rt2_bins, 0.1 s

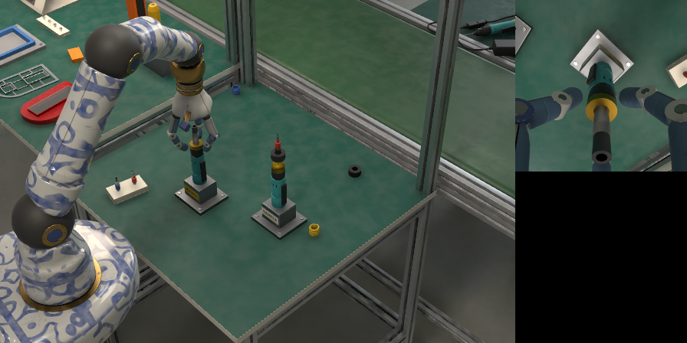R 494 157 924, 1 0 -100, -28 96 0, 41, tips 0 -29 147, 25 14 146, -24 15 147. Base. Camera -258 -1103 2097, 45 61 -66, 79 -61 -3

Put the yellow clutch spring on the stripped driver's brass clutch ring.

0 128 127 142 128 128 128 180 128 128 128 128 128 128 128 128 128 128 128 128
